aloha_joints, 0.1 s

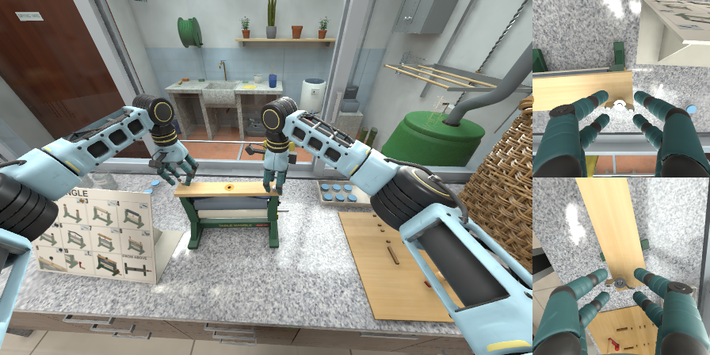R joints 86 10 -70 65 77 -105 69, 551 -37 256, 1 0 -100, 96 -27 1, 33, tips 18 -25 131, 19 24 131, -19 24 131, -19 -25 131. L joints 94 38 -84 66 89 -99 -66, 584 267 256, 0 0 -100, 8 100 0, 33, tips 18 24 131, 19 -25 131, -19 -24 131, -19 25 131. Torso joints 843. Base. Camera 141 0 632, 76 -1 -65, -2 -100 0
[1.640, 0.668, -1.461, 1.160, 1.562, -1.728, -1.158, 0.29, 0.018, 0.024, 0.131, 0.019, -0.025, 0.131, -0.019, -0.024, 0.131, -0.019, 0.025, 0.131, 1.502, 0.170, -1.224, 1.133, 1.351, -1.834, 1.196, 0.30, 0.018, -0.025, 0.131, 0.019, 0.024, 0.131, -0.019, 0.024, 0.131, -0.019, -0.025, 0.131, 0.843, 0.000, 0.000, 0.000]

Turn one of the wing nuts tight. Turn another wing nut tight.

[1.631, 0.663, -1.445, 1.150, 1.555, -1.739, -0.482, 0.30, 0.018, 0.024, 0.130, 0.019, -0.024, 0.131, -0.019, -0.024, 0.130, -0.019, 0.025, 0.131, 1.510, 0.176, -1.241, 1.133, 1.372, -1.821, 0.516, 0.30, 0.018, -0.025, 0.131, 0.019, 0.025, 0.131, -0.019, 0.025, 0.132, -0.019, -0.024, 0.131, 0.843, 0.000, 0.000, 0.000]
